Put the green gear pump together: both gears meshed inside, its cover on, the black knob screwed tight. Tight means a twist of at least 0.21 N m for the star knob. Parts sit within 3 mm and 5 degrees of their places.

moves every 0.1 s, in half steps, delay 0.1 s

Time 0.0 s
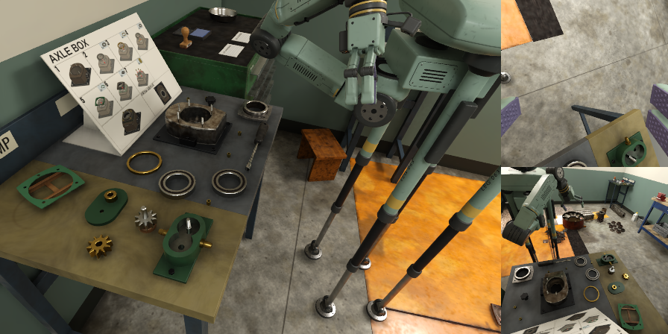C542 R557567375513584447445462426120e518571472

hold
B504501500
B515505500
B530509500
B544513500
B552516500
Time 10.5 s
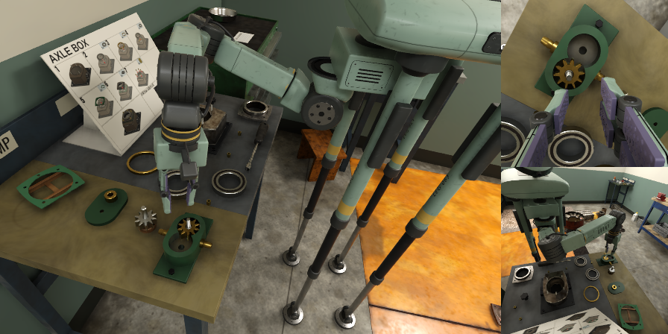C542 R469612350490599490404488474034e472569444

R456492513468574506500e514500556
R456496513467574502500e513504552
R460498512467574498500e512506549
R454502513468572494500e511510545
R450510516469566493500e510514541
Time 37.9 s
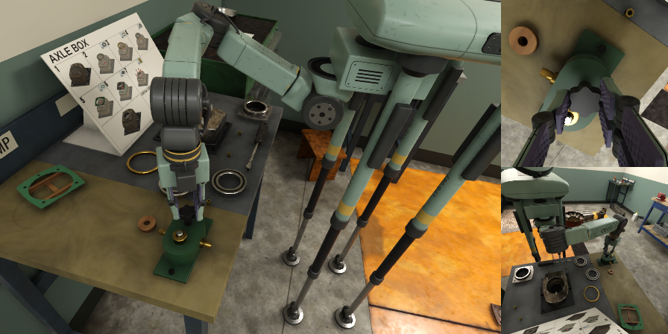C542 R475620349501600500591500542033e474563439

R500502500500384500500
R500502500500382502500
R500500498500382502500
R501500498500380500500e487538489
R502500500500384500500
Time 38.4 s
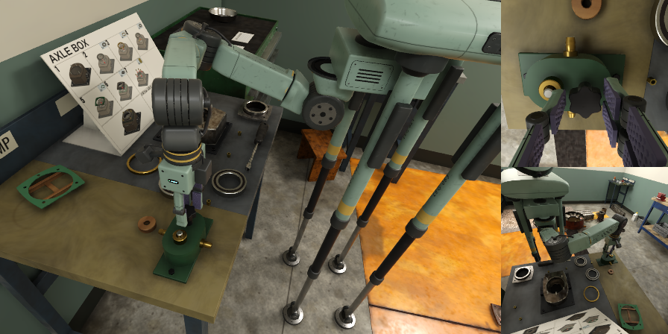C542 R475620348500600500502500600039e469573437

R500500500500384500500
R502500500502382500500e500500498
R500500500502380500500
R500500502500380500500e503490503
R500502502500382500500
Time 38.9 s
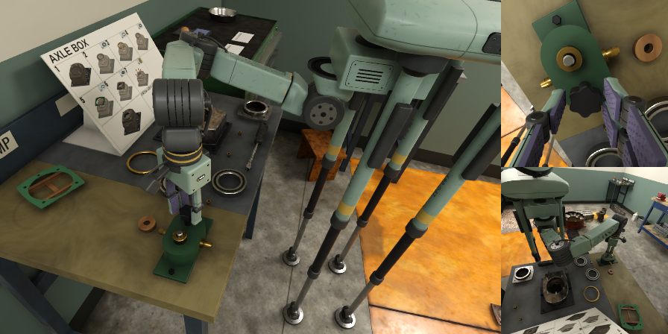C542 R475620348500600501411500546039e469576437

R500500502500380500500e500500502
R502500500500380500500e500498502
R500500500500382500500
R500500500500382500500e501498504
R498500500500382500500e501498504
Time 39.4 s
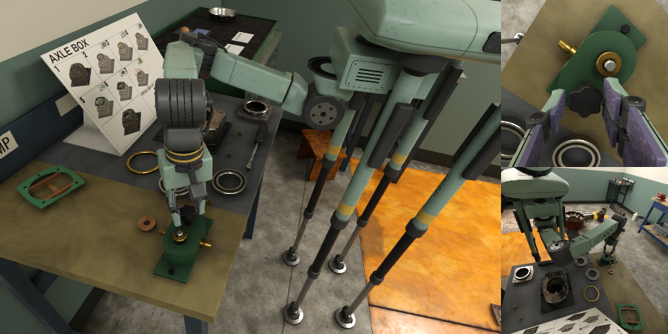C542 R475620348500600500420500440039e469576437

R499498502500382500500e499506502
R500500500500382500500e500498502
R500500500500384500500
R500500500500382500500e502494500
R498502500500380500500e502496500
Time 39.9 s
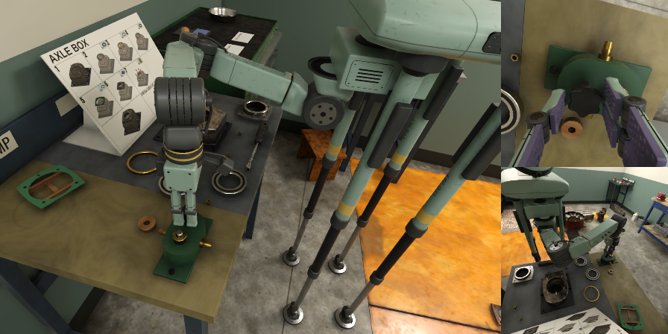C542 R475620349500600499519499402039e469576438

R498500500500380500500e498508500
R500500500500390500500e501494498
R500500500500430500500
hold
R500500500
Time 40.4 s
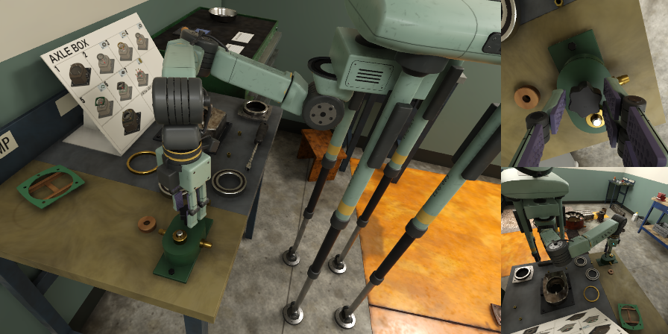C542 R475620349500600499582499442039e469576438

hold
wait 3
R502500500
hold
hold
hold
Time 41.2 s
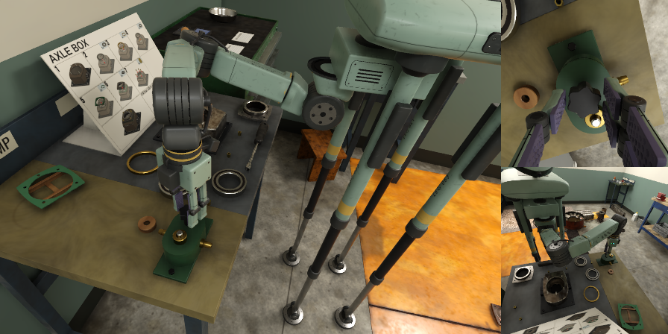C542 R475620349500600499581499442039e469576438

R500500500500548500487
R500500502500598500500
R500500502500618500500
R500500500500620500500e517452504
R500500500500620500500e513466501
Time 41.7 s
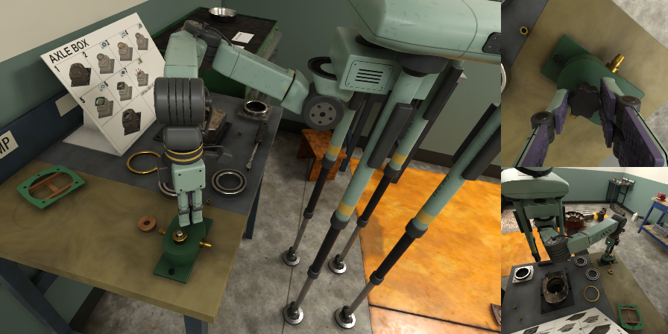C542 R475620349500600499514499401032e471568439

R500500500500620500500e504490499
R500500500500620500491e500502498
R500500502500618500500e498506499
R500500502500620500500e498504500
R500500502500618500500e500500498
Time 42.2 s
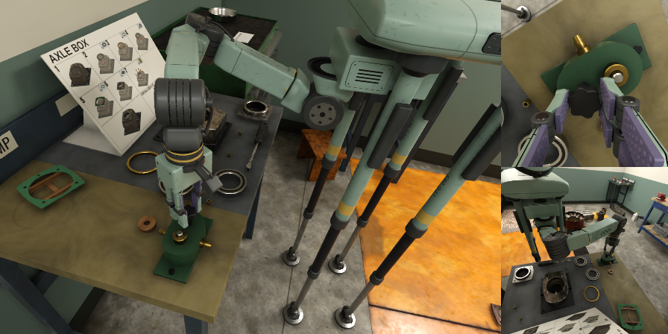C542 R475620348499600500417499445031e472567439

R500500502500618500500e500500498
R502500501500618500500e500502498
R502500501500620500500e502494500
R502500501500620500500e500502498
R502500501500616500500e500500500
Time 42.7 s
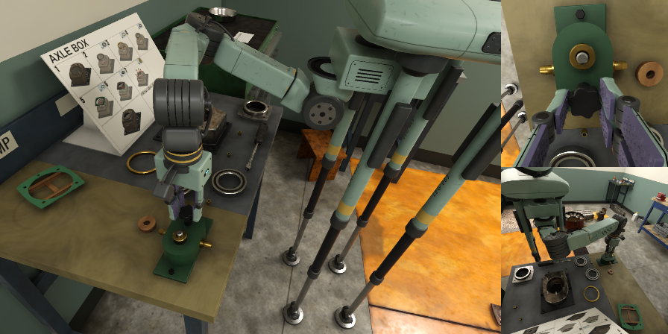C542 R474620348499600500414499551031e472567438

R502500501500618500500e498506499
R504500501500620500500
R504500501500618498500e500502500
R504500501500618498500e500502500
R504500499500620498500e496510499
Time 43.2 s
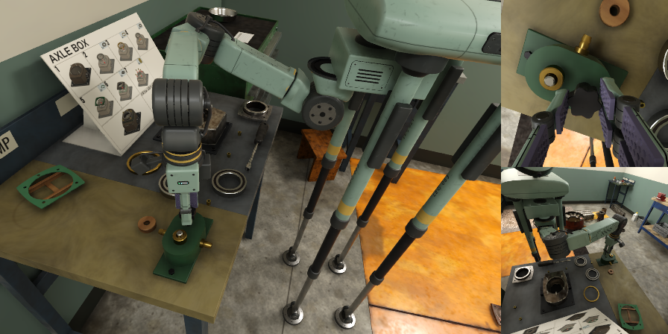C542 R474620349500600501508499600031e472566438

R504500499500620500500e500500500
R504500499500620500500
R502500500498618500500e505488505
R502500500498610500500e500498502
R501500498498568500500
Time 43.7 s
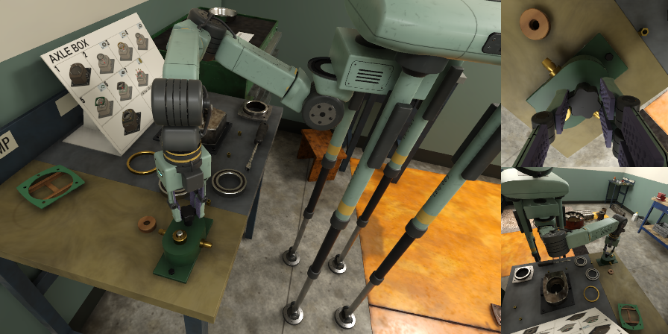C542 R474620349500600501588500547031e473565439

R501500498
hold
hold
R501500498498450500510
R501500498500400500508
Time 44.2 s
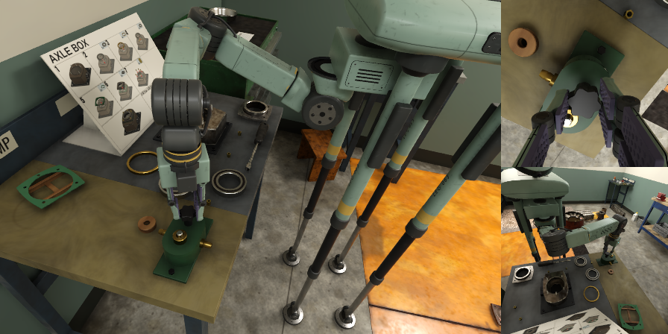C542 R474620349500600500591500541032e473565439

R501500498500380500500e482546494
R500500498500378500500
R501500498500382500500
R501500498500382500500
R500502500500382500500e495518495
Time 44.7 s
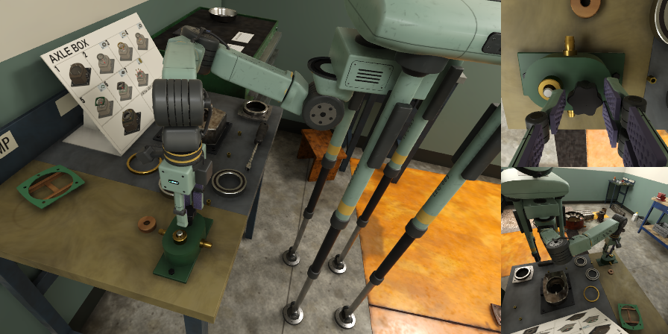C542 R475620348500600500514500599040e469573437

R500500502500382500500e499506502
R502500500500382500500
R502500500500382500500e500498502
R500500500500380500500e502492501
R500500502500382500500e500502500
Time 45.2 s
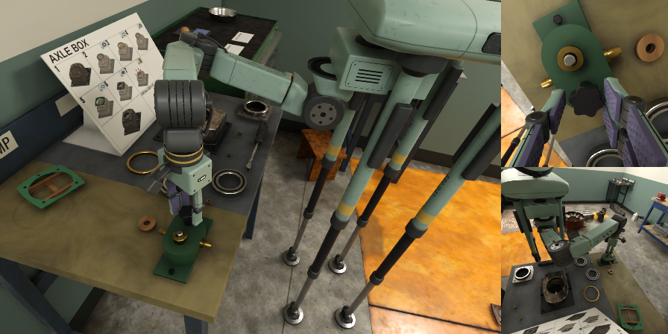C542 R475620348500600500411500545040e469576437

R500500500500382500500e500498502
R500500500500384500500
R500500502500384500500e500498502
R500502502500380500500e501498504
R498500500500382500500
